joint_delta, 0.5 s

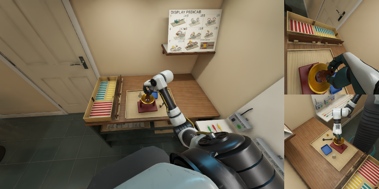R joints 18 22 110 35 -91 -12, 498 -283 1015, 0 0 -100, 91 41 0, 14, tips 15 33 124, 24 62 125, 6 62 124, -10 41 58, -21 40 53. Torso joints 450. Camera 63 -37 1551, 61 -27 -74, -41 -91 0

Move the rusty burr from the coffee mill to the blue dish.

R579538438546480491486t502519494i498490496m500492497r500502497l500502498
